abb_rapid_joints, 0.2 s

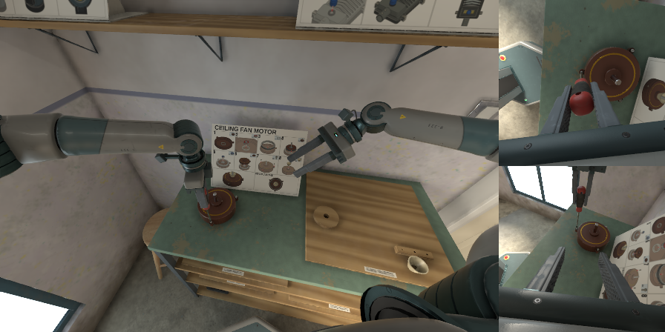R joints 86 80 -95 113 -48 51 -66, 511 -298 1150, 13 77 -62, 99 -17 0, 60. L joints 95 17 -106 105 -90 75 -13, 540 10 1049, 0 0 -100, 98 -19 0, 33. Torso joints 857. Base. Camera 134 -27 1585, 68 -21 -70, -29 -96 0
T_ROB_R: MoveAbsJ [85.7,79.6,-94.7,113.5,-48.1,51.3,-66.0], vmax, fine, tool0;
T_ROB_R: g_MoveTo 60.3;
T_ROB_L: MoveAbsJ [94.6,17.0,-105.8,105.1,-89.6,75.0,-13.2], vmax, fine, tool0;
T_ROB_L: g_MoveTo 32.7;
Set_torso [857.3];
Set_base [0.0,0.0,0.0];

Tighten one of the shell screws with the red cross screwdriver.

T_ROB_L: MoveAbsJ [94.4,17.2,-105.5,105.5,-90.2,75.2,23.2], vmax, fine, tool0;
T_ROB_L: g_MoveTo 22.8;
Set_base [0.1,-0.1,0.0];
